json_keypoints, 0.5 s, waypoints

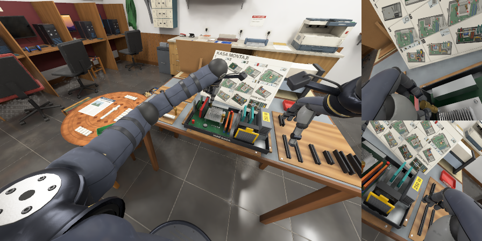R 500 -151 996, 0 0 -100, 100 0 0, 96, tips 15 -12 123, 21 106 124, 4 106 125, -13 107 122, -28 104 102. L 696 129 906, 0 0 -100, -96 -28 0, 3, tips 15 -34 124, 16 -59 126, 6 -45 63, -10 -42 56, -22 -42 51. Base. Camera 125 37 1263, 66 32 -68, 44 -90 0
{"right": {"points": [499.7, -150.9, 1115.7, 441.6, -150.9, 995.8, 557.6, -150.9, 995.7], "thumb": [15.0, -12.0, 123.1], "index": [21.1, 105.6, 124.2], "middle": [4.0, 106.3, 125.3], "ring": [-12.5, 106.7, 121.6], "little": [-28.1, 104.4, 102.2]}, "left": {"points": [695.2, 128.4, 1026.3, 684.5, 125.3, 906.2, 707.0, 131.8, 906.3], "thumb": [14.8, -33.9, 124.4], "index": [15.8, -59.4, 125.9], "middle": [6.4, -45.3, 62.6], "ring": [-10.1, -42.2, 56.2], "little": [-21.9, -41.6, 51.3]}, "base": [0.0, 0.0, 0.000]}

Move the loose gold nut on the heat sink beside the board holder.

{"right": {"points": [499.3, -151.1, 1115.9, 441.2, -151.1, 995.9, 557.2, -151.1, 995.9], "thumb": [14.9, -12.0, 123.1]}, "left": {"points": [675.0, 203.0, 1085.8, 666.4, 200.3, 965.7, 686.1, 203.8, 965.9], "thumb": [15.8, -45.9, 120.5], "index": [17.4, -48.1, 122.3], "middle": [6.4, -45.3, 62.4], "ring": [-10.3, -42.3, 56.1], "little": [-21.6, -42.0, 50.8]}}
